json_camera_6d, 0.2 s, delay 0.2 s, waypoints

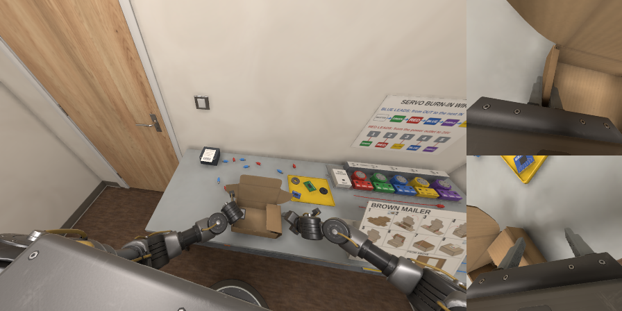R 285 323 766, 1 29 96, 77 61 -20, 80. L 9 306 838, 6 34 94, 99 12 -11, 9. Base. Camera 1641, 0 -70 -71
{"right": {"position": [0.285, 0.323, 0.766], "rotation": [0.643, -0.735, 0.216, 0.766, 0.612, -0.195], "gripper": 0.080}, "left": {"position": [0.009, 0.306, 0.838], "rotation": [0.147, -0.934, 0.326, 0.987, 0.118, -0.107], "gripper": 0.009}, "base": [0.000, 0.000, 0.000]}

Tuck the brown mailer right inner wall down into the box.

{"right": {"position": [0.272, 0.310, 0.761], "rotation": [0.642, -0.735, 0.218, 0.767, 0.612, -0.194], "gripper": 0.080}, "left": {"position": [0.009, 0.307, 0.839], "rotation": [0.152, -0.934, 0.322, 0.987, 0.124, -0.105], "gripper": 0.000}, "base": [0.000, 0.000, 0.001]}
